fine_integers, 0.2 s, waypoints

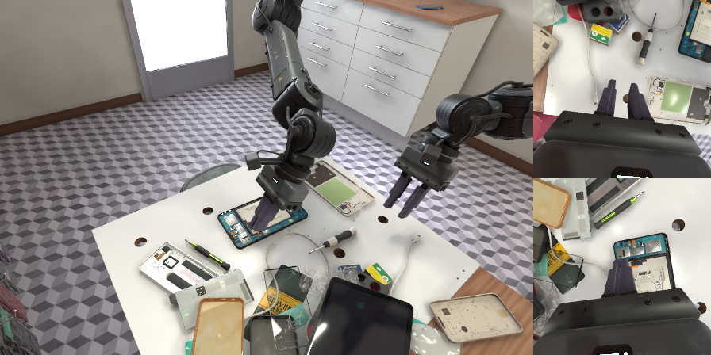R 478 38 41, 49 -4 -87, -9 -100 0, 2. L 238 192 79, 44 0 -90, 1 -100 0, 24. Camera 723 353 520, -47 -58 -66, -80 60 5
47824,3826,4075,30108,-1371,8004,173,23788,19203,7890,30601,98,7014,2424

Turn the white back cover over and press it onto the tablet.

45952,2506,7359,31153,-886,8184,1822,23661,18035,7640,30601,102,7018,2124
